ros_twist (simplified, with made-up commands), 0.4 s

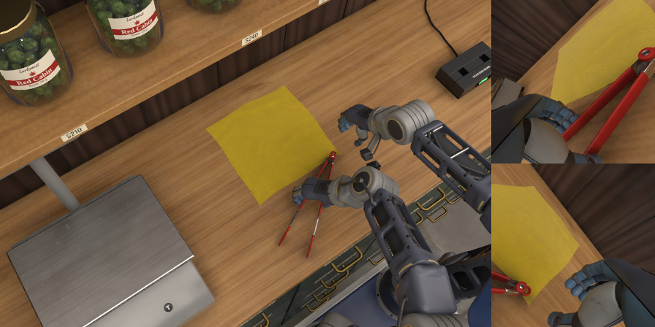R 551 -169 87, 0 0 -100, 100 0 0, 34, tips 13 16 104, 18 62 105, 3 62 105, -10 63 102. L 489 -20 20, 0 0 -100, -86 -51 0, 43, tips 13 -9 105, 17 -64 106, 4 -66 106, -10 -68 102. Camera 216 371 1099, 37 -26 -89, -57 -82 1

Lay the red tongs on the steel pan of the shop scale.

right_twist: {linear: {x: 0.000, y: 0.000, z: 0.000}, angular: {x: 0.00, y: 0.00, z: 0.00}}
right_gripper: {position: 0.034}
right_thumb: {thumb_x: 0.000, thumb_y: 0.000, thumb_z: 0.000}
right_index: {index_x: 0.000, index_y: 0.000, index_z: 0.000}
right_middle: {middle_x: 0.000, middle_y: 0.000, middle_z: 0.000}
right_ring: {ring_x: 0.000, ring_y: 0.000, ring_z: 0.000}
left_twist: {linear: {x: 0.000, y: 0.000, z: 0.000}, angular: {x: 0.00, y: 0.00, z: 0.00}}
left_gripper: {position: 0.009}
left_thumb: {thumb_x: 0.006, thumb_y: -0.066, thumb_z: -0.015}
left_index: {index_x: 0.000, index_y: 0.029, index_z: -0.008}
left_middle: {middle_x: 0.000, middle_y: 0.023, middle_z: -0.005}
left_ring: {ring_x: 0.000, ring_y: 0.010, ring_z: -0.001}
